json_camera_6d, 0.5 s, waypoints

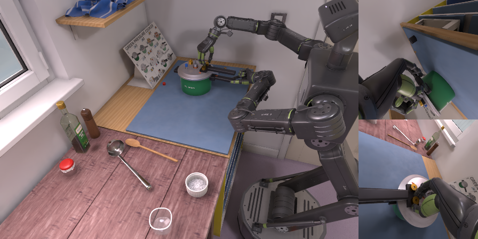R 155 -326 1379, 8 74 67, -84 41 -35, 20, tips 15 29 124, 23 63 125, 6 63 125, -10 40 65, -21 39 59. L 302 -215 1345, -87 4 49, -43 41 -80, 23, tips 15 -27 124, 24 -64 126, 6 -67 125, -10 -43 56, -22 -42 51. Base. Camera 877, -7 -74 -67
{"right": {"position": [0.155, -0.326, 1.379], "rotation": [0.531, 0.537, -0.655, -0.843, 0.410, -0.347], "gripper": 0.020, "thumb": [0.015, 0.029, 0.124], "index": [0.023, 0.063, 0.125], "middle": [0.006, 0.063, 0.125], "ring": [-0.010, 0.040, 0.065], "little": [-0.021, 0.039, 0.059]}, "left": {"position": [0.302, -0.215, 1.345], "rotation": [0.236, 0.911, 0.337, -0.434, 0.409, -0.802], "gripper": 0.023, "thumb": [0.015, -0.027, 0.124], "index": [0.024, -0.064, 0.126], "middle": [0.006, -0.067, 0.125], "ring": [-0.010, -0.043, 0.056], "little": [-0.022, -0.042, 0.051]}, "base": [0.000, 0.000, 0.000]}

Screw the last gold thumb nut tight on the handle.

{"right": {"position": [0.155, -0.326, 1.378], "rotation": [-0.305, 0.658, -0.689, -0.949, -0.149, 0.279], "gripper": 0.001, "thumb": [0.018, 0.056, 0.114], "index": [0.021, 0.049, 0.120], "middle": [0.006, 0.051, 0.119], "ring": [-0.010, 0.040, 0.060], "little": [-0.020, 0.040, 0.054]}, "left": {"position": [0.302, -0.215, 1.345], "rotation": [0.236, 0.911, 0.338, -0.433, 0.410, -0.803], "gripper": 0.008, "thumb": [0.015, -0.038, 0.121], "index": [0.023, -0.061, 0.125], "middle": [0.006, -0.059, 0.122], "ring": [-0.010, -0.043, 0.055], "little": [-0.022, -0.042, 0.050]}, "base": [0.000, 0.000, 0.000]}
